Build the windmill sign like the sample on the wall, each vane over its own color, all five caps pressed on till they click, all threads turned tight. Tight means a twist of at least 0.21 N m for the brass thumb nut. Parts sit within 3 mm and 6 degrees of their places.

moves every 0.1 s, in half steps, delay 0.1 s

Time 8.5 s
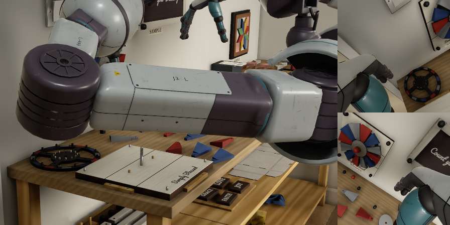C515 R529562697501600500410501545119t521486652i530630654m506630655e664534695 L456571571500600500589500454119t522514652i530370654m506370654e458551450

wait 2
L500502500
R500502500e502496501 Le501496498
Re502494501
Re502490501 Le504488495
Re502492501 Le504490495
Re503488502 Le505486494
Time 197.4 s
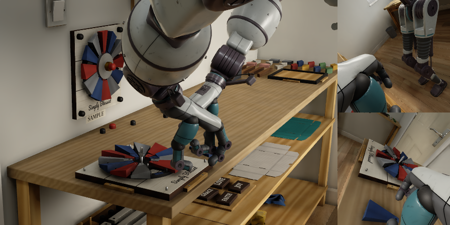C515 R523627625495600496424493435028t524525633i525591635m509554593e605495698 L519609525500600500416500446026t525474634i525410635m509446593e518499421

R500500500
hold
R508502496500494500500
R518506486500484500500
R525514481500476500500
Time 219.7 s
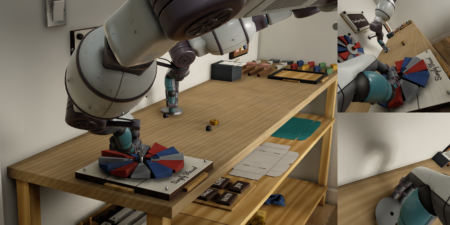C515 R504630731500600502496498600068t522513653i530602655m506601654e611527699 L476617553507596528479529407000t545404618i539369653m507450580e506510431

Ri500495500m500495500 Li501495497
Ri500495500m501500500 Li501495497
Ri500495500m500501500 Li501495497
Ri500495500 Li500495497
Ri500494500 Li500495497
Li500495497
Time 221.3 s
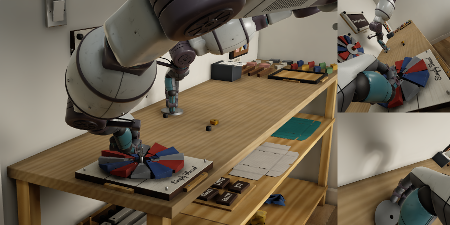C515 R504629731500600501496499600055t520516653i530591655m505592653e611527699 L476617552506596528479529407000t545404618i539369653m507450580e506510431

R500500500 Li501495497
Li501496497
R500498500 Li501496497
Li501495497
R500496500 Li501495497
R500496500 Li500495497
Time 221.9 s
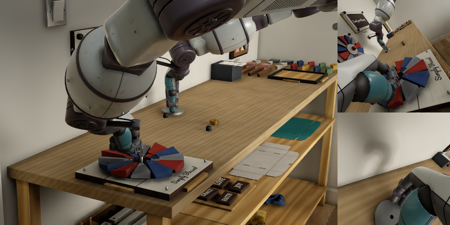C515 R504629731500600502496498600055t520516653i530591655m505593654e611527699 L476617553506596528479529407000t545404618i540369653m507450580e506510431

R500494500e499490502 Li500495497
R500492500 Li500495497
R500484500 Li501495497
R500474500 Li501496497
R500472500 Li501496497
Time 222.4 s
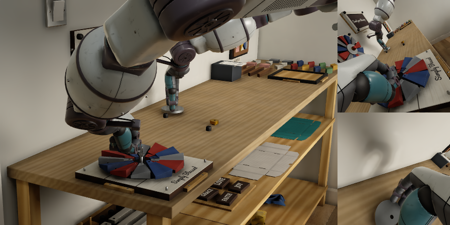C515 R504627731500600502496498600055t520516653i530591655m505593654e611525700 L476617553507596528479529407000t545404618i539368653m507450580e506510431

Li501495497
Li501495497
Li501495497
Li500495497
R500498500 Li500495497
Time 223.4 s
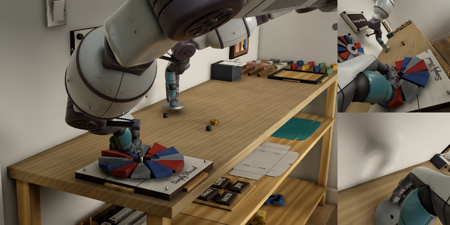C515 R504624731500600502496498600055t520516653i530591655m505593654e612524701 L476617553506596528479529407000t545404618i539369653m507450580e506510431

Li501495497
L502500497i501495497
L518506486i500495497
L535514471i500495497
R500498500 L548520461i501495497
L553522458i501496497
Re500498500 L552522459i501496497e526486477
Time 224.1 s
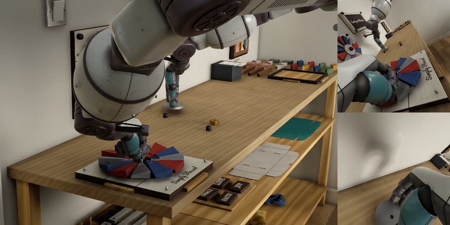C515 R504624731500600502496498600055t520516653i530591655m505593654e612524701 L481619548506596528479529407000t545404618i539368653m507450580e509508428

L549522460i501495497
L541526466i501495497
L533534470i501495497
L521536483i500495497
L511536493i500495497
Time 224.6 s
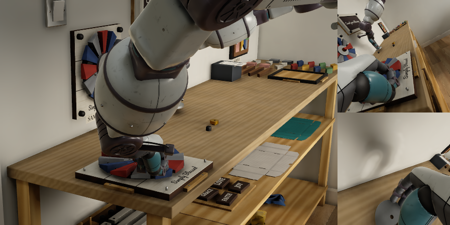C515 R504624731500600502496498600055t520516653i530591655m505593654e612523701 L493626539506596529479529407000t545404618i540369653m507450580e514505424

L502526501i500495497
L498512503500498500500i501495497
L496500505i501495497
L496498505i501496497
L499500504i501496497
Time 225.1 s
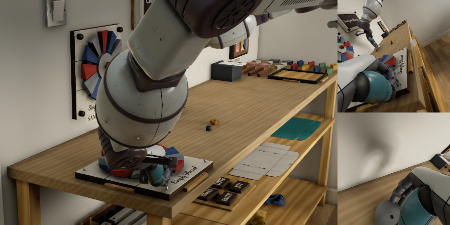C515 R504624731500600502496498600055t520516653i530591655m505593654e612523701 L494631538506596529480529407000t545404618i539368653m507450580e512508425

L496500505i501496497
L496500505i501495497
Li500495497
L501500498i500495497
L504498495i500495497
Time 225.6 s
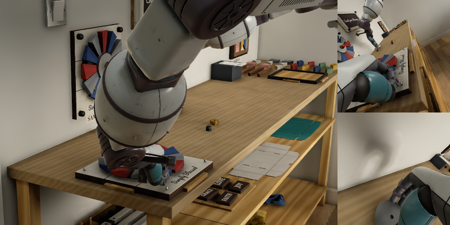C515 R504624731500600502496498600055t520516653i530591655m505593654e612523701 L493631539506596529480529407000t545404618i540369653m507450580e512508426

L504486495i501495497
L500470500i501495497
L488460509i501495497
L474464520i501495497
L461470531i501495497
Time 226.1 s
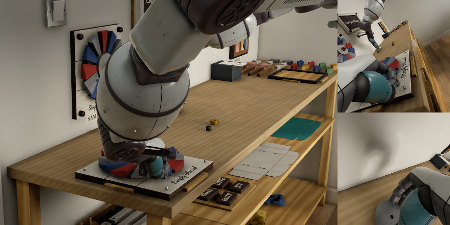C515 R504624731500600502496498600055t520516653i530591655m505593654e612523701 L493626539506596529480529407000t545404618i539369653m507450580e514506424

L453476537i501495497
L449478539i501496497
L449478539i500496497
L455480536i500495497
L461482531500500500500i500495497
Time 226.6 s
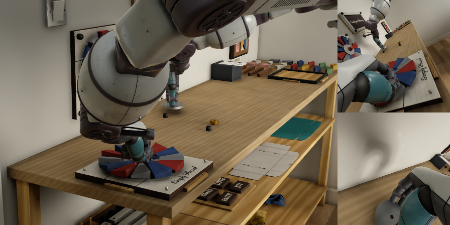C515 R504624731500600502496498600055t520516653i530591655m505593654e612523701 L481619548506596528479529407000t545404618i540369653m507450580e509508428

L473488522i501495497
Li501495497
Li501495497
Li501495497
Li501496497
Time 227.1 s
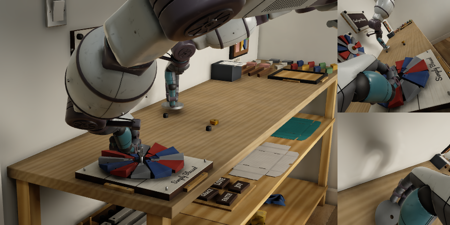C515 R504624731500600502496498600055t520516653i530591655m505593654e612523701 L476617553507596528479529407000t545404618i539369653m507450580e507510431

Li501496497
L505502504i501495497
L520506513i500495497
L536512523i500495497
L546516528i500495497
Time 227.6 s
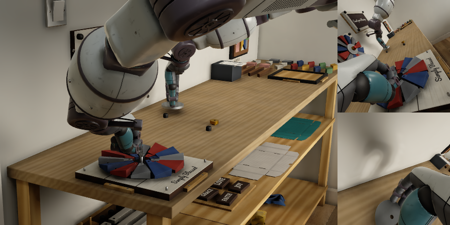C515 R504624731500600502496498600055t520516653i530591655m505593654e612523701 L477617554506596528480529407000t545404618i540369653m507450580e506510431

L546518528i501495497
L540524523i501495497
L526532515i501496497
L514536508i501496497
L505530504i501496497
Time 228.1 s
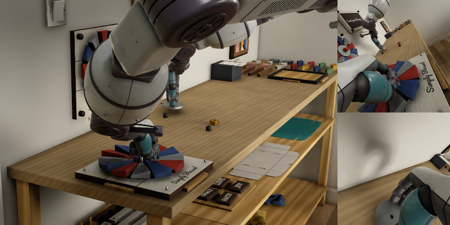C515 R504624731500600502496498600055t520516653i530591655m505593654e612523701 L487623560506596528480529407000t545404618i539369653m507450580e504513434

L498518499i501495497
L495506496i501495497
L494500495i500495497
L494500495i500495497
L492500497i500495497
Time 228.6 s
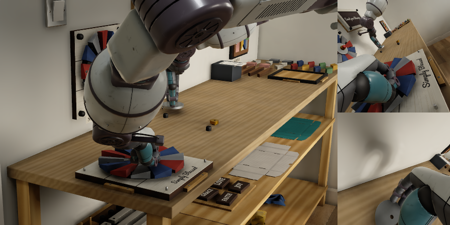C515 R504624731500600502496498600055t520516653i530591655m505593654e612523701 L487627560507596529480529407000t545404618i540369653m507450580e503515435

L494500498i501495497
Li501495497
Li501496497
L504500501i501496497
L504492501i501496497
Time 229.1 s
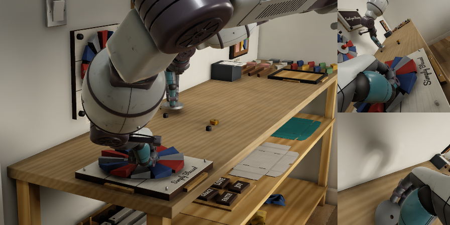C515 R504624731500600502496498600055t520516653i530591655m505593654e612523701 L486627559507596529480529407000t545404618i539368653m507450580e503515435

L503474500i501495497
L491458495i500495497
L471458482i500495497
L455466473i501495497
L447476467i501495497
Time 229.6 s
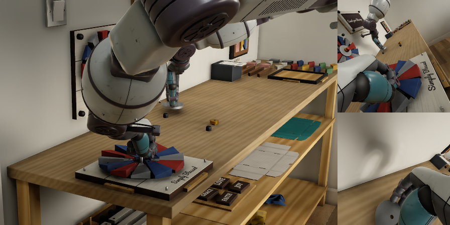C515 R504624731500600502496498600055t520516653i530591655m505593654e612523701 L484620558506596529479529407000t545404618i539369653m507450580e505512433

L454482472i501495497
L475492483i501496497
Li501496497
L500500500i501496497
Li500495497
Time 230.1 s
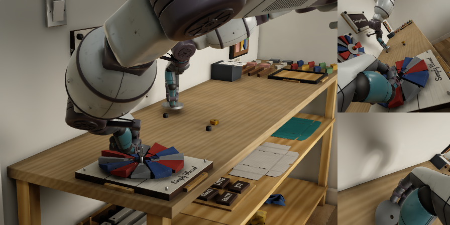C515 R504624731500600502496498600055t520516653i530591655m505593654e612523701 L476617552507596529479529407000t545404618i540369653m507450580e507510431

L505502496i500495497
L521510483i500495497
L538518471i501495497
L549520462i501495497
L552520459i501495497
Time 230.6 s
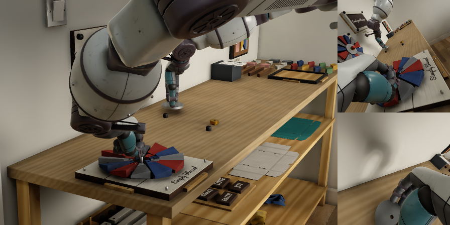C515 R504624731500600502496498600055t520516653i530591655m505593654e612523701 L479619550506596528480529407000t545404618i539369653m507450580e508509429

Re500500500 L552522459i501495497e526490477
L548526461i501495497
L540528471i501496497
L532536474i501496497
L518538486i500496497
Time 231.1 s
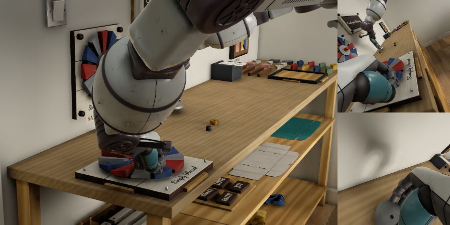C515 R504624731500600502496498600055t520516653i530591655m505593654e612524701 L492624540506596529480529407000t545404618i540368653m507450580e514506424

L506534495i500495497
L499520502i500495497
L498508503i501495497
L498500503i501495497
L499498504i501495497
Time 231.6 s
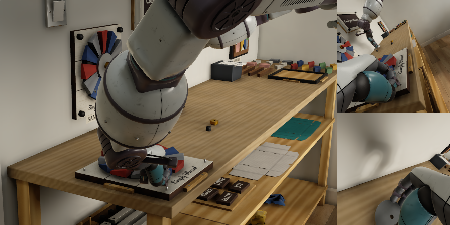C515 R504624731500600502496498600055t520516653i530591655m505593654e612524701 L494631539507596529480529407000t545404618i539369653m507450580e512508426

L499498504i501495497
L499500504i501495497
Li501495497
Li501496497
L500500497i501496497
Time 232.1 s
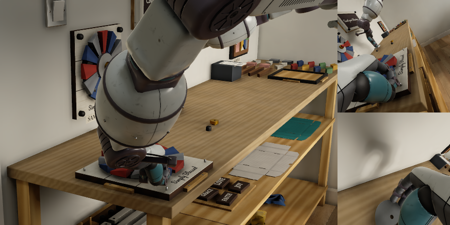C515 R504624731500600502496498600055t520516653i530591655m505593654e612524701 L493631540507596529480529407000t545404618i540368653m507450580e512508426

L501494496i500495497
L501478496i500495497
L496464502i500495497
L482460514i501495497
L468466526i501495497
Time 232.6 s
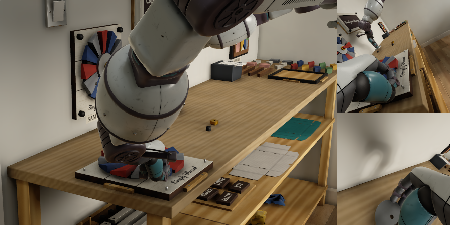C515 R504624731500600502496498600055t520516653i530591655m505593654e612523701 L493627539506596529479529407000t545404618i539369653m507450580e513506424

L456472534i501495497
L451476538i501496497
L448478538i501496497
L451478538i501496497
L457480533i500495497
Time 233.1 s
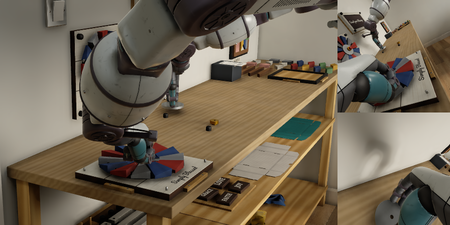C515 R504624731500600502496498600055t520516653i530591655m505593654e612524701 L483620547507596528479529407000t545404618i540369653m507450580e510508428

L466484527i500495497
L481492515i501495497
Li501495497
Li501495497
Li501495497
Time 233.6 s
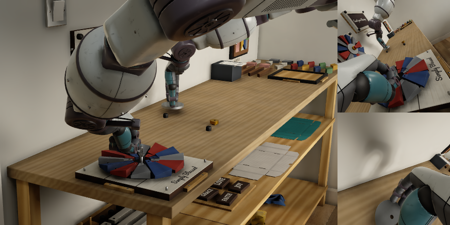C515 R504624731500600502496498600055t520516653i530591655m505593654e612524701 L475617553507596528479529407000t545404618i539369653m507450580e506510431

Li501495497
Li501495497
L513506490i500496497
L531514476i500496497
L545520464i501496497
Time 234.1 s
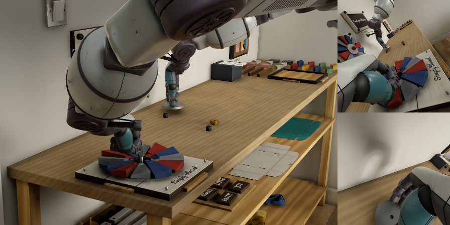C515 R504624731500600502496498600055t520516653i530591655m505593654e612524701 L477618551506596528479529407000t545404618i539369653m507450580e507510431

L551520461i501495497
L552522459i501495497
Re500498500 L551522461i501495497e526492477
L544526466i501495497
L536530473i500495497
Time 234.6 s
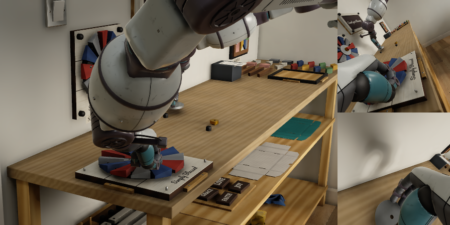C515 R504624731500600502496498600055t520516653i530591655m505593654e612523701 L490623542506596529480529407000t545404618i540369653m507450580e513507425

L526538480i500495497
L512538491i500495497
L503528500i501495497
L498514503i501496497
L496502505i501496497
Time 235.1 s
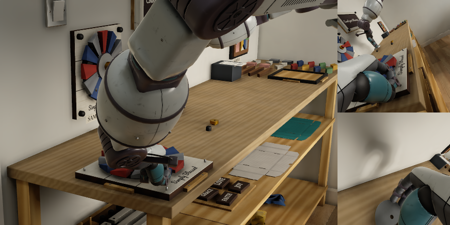C515 R504624731500600502496498600055t520516653i530591655m505593654e612523701 L494631539507596529480529407000t545404618i539368653m507450580e513508425

L498500506i501495497
L499500504i501495497
Li501495497
Li501495497
L502498497i500495497
L501486496i500495497
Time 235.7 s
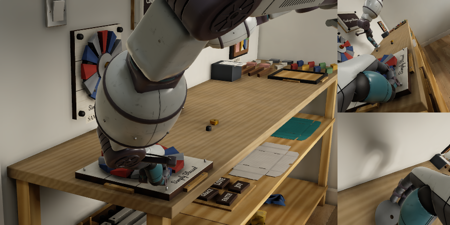C515 R504624731500600502496498600055t520516653i530591655m505593654e612523701 L493631540506596529480529407000t545404618i540369653m507450580e512509426

L500470497i501496497
L488460509i501496497
L474462520i501496497
L461470531i501495497
L453476535i501495497
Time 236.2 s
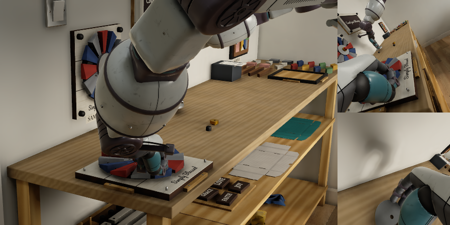C515 R504624731500600502496498600055t520516653i530591655m505593654e612523701 L491624541506596529479529407000t545404618i540369653m507450580e514507424

L448478538i500495497
L449478539i500495497
L455478536i500495497
L461480531i501495497
L473488519i501495497
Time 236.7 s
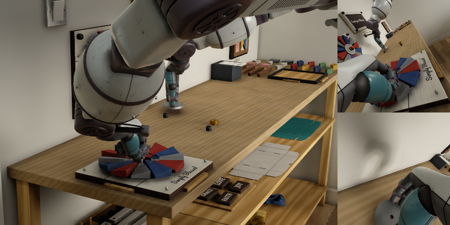C515 R504624731500600502496498600055t520516653i530591655m505593654e612523701 L479618550507596528479529407000t545404618i539369653m507450580e508509429

L488494509i501495497
Li501496497
Li501496497
L500500500i501496497
Li501495497
